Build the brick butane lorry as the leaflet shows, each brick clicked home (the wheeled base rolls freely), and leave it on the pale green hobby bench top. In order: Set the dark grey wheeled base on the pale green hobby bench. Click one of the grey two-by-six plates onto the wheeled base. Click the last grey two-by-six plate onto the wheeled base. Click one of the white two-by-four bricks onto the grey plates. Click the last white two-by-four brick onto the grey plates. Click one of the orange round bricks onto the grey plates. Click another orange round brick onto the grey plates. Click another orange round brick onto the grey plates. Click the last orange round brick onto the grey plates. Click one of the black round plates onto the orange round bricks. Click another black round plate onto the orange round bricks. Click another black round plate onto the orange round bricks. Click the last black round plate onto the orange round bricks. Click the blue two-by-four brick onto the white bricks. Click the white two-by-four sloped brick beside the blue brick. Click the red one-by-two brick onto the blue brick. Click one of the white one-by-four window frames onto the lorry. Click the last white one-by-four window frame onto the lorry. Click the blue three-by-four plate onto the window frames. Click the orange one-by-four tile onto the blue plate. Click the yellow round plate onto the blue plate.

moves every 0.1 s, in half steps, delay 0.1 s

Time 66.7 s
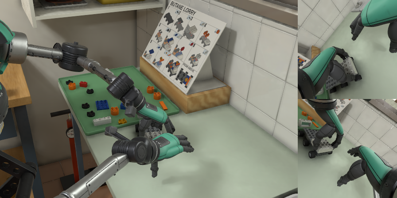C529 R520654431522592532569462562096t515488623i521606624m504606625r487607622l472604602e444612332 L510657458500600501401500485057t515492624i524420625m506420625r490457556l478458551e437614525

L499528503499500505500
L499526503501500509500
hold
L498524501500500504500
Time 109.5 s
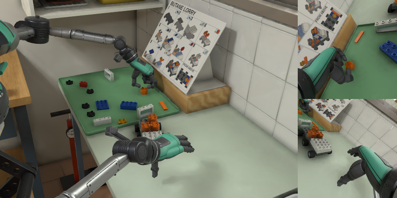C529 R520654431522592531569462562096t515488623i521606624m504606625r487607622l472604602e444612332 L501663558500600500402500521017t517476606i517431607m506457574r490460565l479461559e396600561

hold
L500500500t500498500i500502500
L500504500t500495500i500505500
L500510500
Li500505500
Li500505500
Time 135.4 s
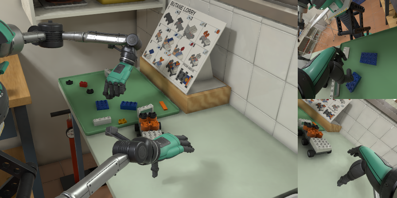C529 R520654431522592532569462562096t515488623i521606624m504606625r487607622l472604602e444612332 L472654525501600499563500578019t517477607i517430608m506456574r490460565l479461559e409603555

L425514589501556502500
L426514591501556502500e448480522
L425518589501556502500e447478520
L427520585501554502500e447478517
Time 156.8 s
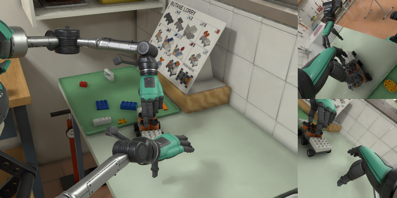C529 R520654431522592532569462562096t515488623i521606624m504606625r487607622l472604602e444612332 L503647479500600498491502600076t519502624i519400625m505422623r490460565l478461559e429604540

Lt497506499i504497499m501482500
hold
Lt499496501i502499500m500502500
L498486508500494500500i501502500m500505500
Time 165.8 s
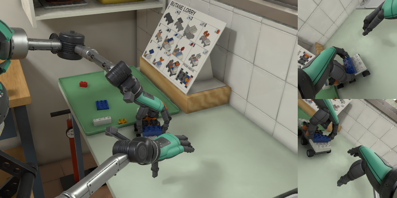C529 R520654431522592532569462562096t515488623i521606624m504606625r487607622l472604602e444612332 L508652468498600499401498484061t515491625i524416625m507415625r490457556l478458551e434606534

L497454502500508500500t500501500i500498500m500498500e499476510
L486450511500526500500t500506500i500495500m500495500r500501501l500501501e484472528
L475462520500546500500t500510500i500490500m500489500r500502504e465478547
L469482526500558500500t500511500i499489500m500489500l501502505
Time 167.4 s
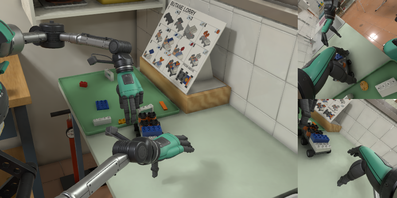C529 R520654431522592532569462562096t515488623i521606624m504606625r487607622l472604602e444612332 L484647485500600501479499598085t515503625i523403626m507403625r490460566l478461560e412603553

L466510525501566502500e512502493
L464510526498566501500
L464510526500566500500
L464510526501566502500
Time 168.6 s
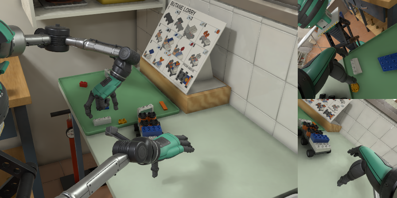C529 R520654431522592532569462562096t515488623i521606624m504606625r487607622l472604602e444612332 L463656500500600500591500542085t515503625i523403626m507403625r490460566l478461560e417606550

L496534505
L500522500
L500508500502500499500
hold
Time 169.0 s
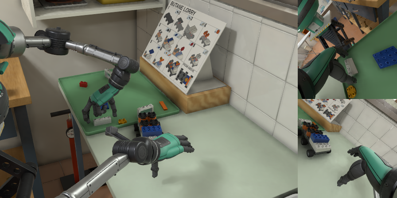C529 R520654431522592531569462562096t515488623i521606624m504606625r487607622l472604602e444612332 L462662501500600500593500536085t515503625i523403626m507403625r490460566l478461560e417608549

hold
L500508500t500498500i500502500m500503500
L501514502t500496500i500504500m500505500
L500512500i500504500m500505500
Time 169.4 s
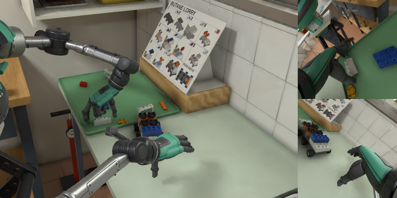C529 R520654431522592532569462562096t515488623i521606624m504606625r487607622l472604602e444612332 L462663501500600500593500536084t515503625i523404626m507404625r490460566l478461560e417608549

L500504500t500496500i500504500m500505501
Lt499496500i500504500m500505500
Li500504500m500505500
Lt500497500i500504500m500505500
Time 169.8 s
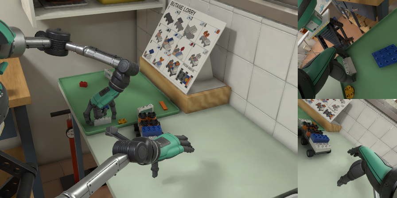C529 R520654431522592532569462562096t515488623i521606624m504606625r487607622l472604602e444612332 L462664501500600500593500536071t515497625i523410626m507411625r490460566l478461560e417609549

Lt500497500i500504500m500505500
Lt500497500i500504500m500505500
Lt500497500i500504500m500505500
Lt500497500i500504500m500505500
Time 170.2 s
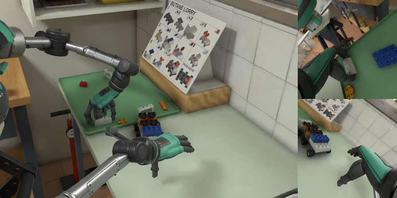C529 R520654431522592532569462562096t515488623i521606624m504606625r487607622l472604602e444612332 L462664501500600500593500536063t515494625i523415626m506417625r490460566l478461560e417609549

Lt500501500i500504500m499500500
Li500505500m500499500
hold
L500496500t501487500i500504500m500507499r500500499l500500499
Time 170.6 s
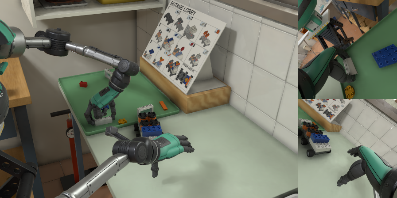C529 R520654431522592532569462562096t515488623i521606624m504606625r487607622l472604602e444612332 L462664501500600500593500536063t515496625i523419626m506417626r490460566l478461560e417609549

L502480496500494500500t502472497i499509499m500513497r500500497l500500497
L508464493498486501500t502462494i499515498m500517496l501500497
L517462485498470501500t502465494i499516498r500500497
L526470477500452500500t502464493i499519497m499519495r500500497l501499498
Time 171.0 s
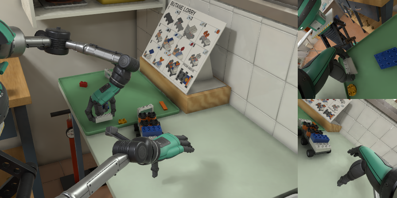C529 R520654431522592532569462562096t515488623i521606624m504606625r487607622l472604602e444612332 L463659500500600500590500543058t515492625i524419626m507419625r490460563l479461557e417608549

L534478471502442499500l501499498e499490503
L534482468500438500500r500500497l500500498
L536482467499436498500r500500497l500500498
L534486468499436498500
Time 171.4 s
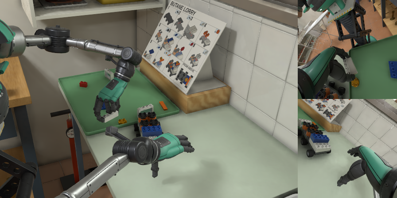C529 R520654431522592531569462562096t515488623i521606624m504606625r487607622l472604602e444612332 L471655493500600500561500579058t515492625i524419626m506419625r490460560l479460554e417606550

L535484470499436498500r500499497l500499498
L535484470500436500500
L537484469499436498500e491490508
L536486467499436498500r499499499l500499499
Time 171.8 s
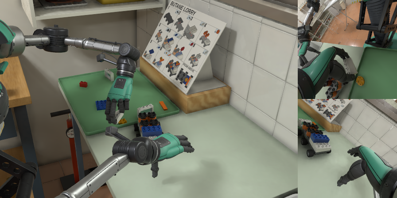C529 R520654431522592531569462562096t515488623i521606624m504606625r487607622l472604602e444612332 L479651486499600500519500598058t515492625i524419626m506419625r490459557l479459552e416606551

L535484470501436497500
L535484470501436497500
L534484468499436498500r500499499l500500499
L536484467499436498500
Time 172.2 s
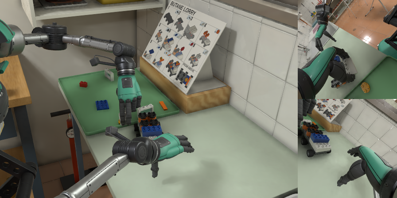C529 R520654431522592531569462562096t515488623i521606624m504606625r487607622l472604602e444612332 L485649481500600501478499598058t515492625i524419626m506419625r490458557l478458551e415604552

L536484467500436500500
L536484467500436500500e520486490
L534484468500436500500e523484488
L533482466501436497500
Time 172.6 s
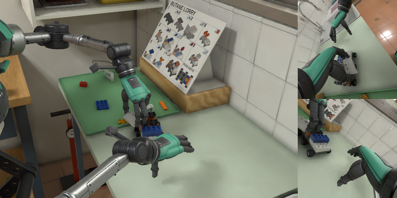C529 R520654431522592531569462562096t515488623i521606624m504606625r487607622l472604602e444612332 L493646474499600500437499578058t515492625i524419626m506419625r490457556l478458551e417603550

L534484468501436497500
L535484465500436500500
L536484467500436500500
L536486467500436500500
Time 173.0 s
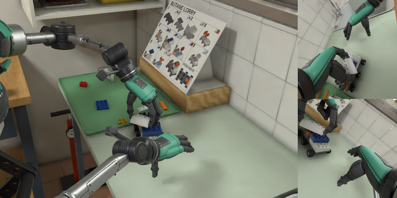C529 R520654431522592531569462562096t515488623i521606624m504606625r487607622l472604602e444612332 L501642467499600500407499536057t515492625i524419626m506419625r490457556l478458551e427601543

L534490468500436500500e552494443
L533500469500438500500e550494440
L527518475502450499500
L518538483502464499500
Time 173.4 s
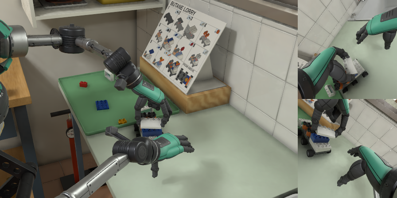C529 R520654431522592531569462562096t515488623i521606624m504606625r487607622l472604602e444612332 L508641461499600500400499498057t515492625i524419626m506419625r490457556l478458551e435600534

L508544490500482500500
L501540497500494500500
L498526501
L498514501
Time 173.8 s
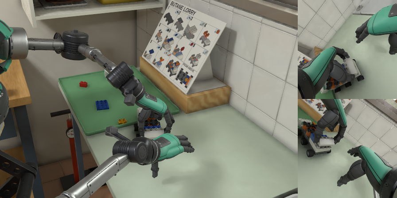C529 R520654431522592531569462562096t515488623i521606624m504606625r487607622l472604602e444612332 L510650459499600500401499486057t515492625i524419626m506419625r490457556l478458551e439604528

L500504500
hold
hold
hold
L498500504
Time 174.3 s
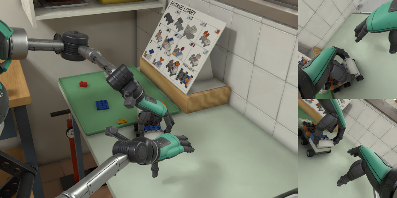C529 R520654431522592532569462562096t515488623i521606624m504606625r487607622l472604602e444612332 L510651459499600500401499486057t515492625i524419626m506419625r490457556l478458551e439605528

L495502508
hold
L498502504
L498502501
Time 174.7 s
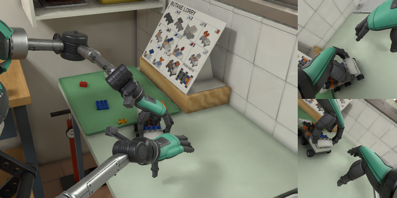C529 R520654431522592532569462562096t515488623i521606624m504606625r487607622l472604602e444612332 L509651460499600500401499486057t515492625i524419626m506419625r490457556l478458551e438605529

L500504500
L500504500
L500506500
hold
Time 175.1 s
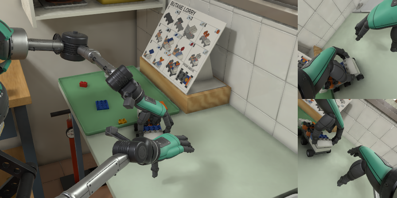C529 R520654431522592532569462562096t515488623i521606624m504606625r487607622l472604602e444612332 L509652460499600500401499486057t515492625i524419626m506419625r490457556l478458551e438605529

hold
L499512498
L499522498
L498528501
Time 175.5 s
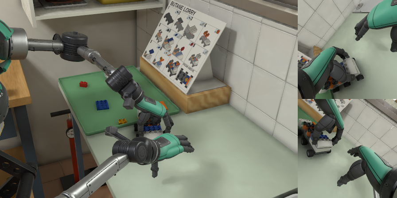C529 R520654431522592532569462562096t515488623i521606624m504606625r487607622l472604602e444612332 L509652460499600500401499486057t515492625i524420626m506420625r490457556l478458551e438605529

L498532501
L499532503500498507500
L499528503499498510500
hold
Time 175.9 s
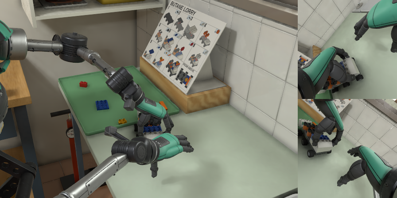C529 R520654431522592532569462562096t515488623i521606624m504606625r487607622l472604602e444612332 L509654460498600499401497486057t515493624i524420625m506420624r490457556l478458551e438606528

L497524502
L497516502501500502500
L497508502502500499500e499494503
L497502502
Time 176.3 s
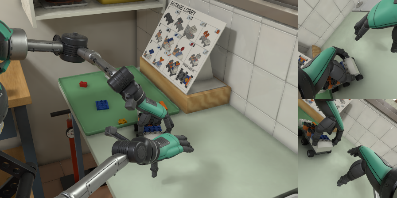C529 R520654431522592532569462562096t515488623i521606624m504606625r487607622l472604602e444612332 L509654460498600499401498486057t515493624i524420625m506420624r490457556l478458551e438606528

L497498502502500499500
hold
L497498499
hold
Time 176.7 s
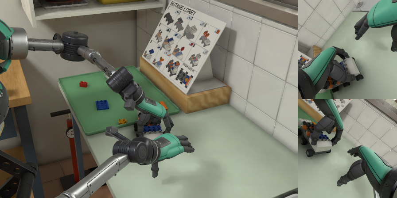C529 R521654431522592532569462562096t515488623i521606624m504606625r487607622l472604602e444612332 L509653460498600500401498486058t515493624i524420625m506420625r490457556l478458551e438605529

hold
hold
Lt502472496i499513498m500514497
Lt501490500i500504500m500505500
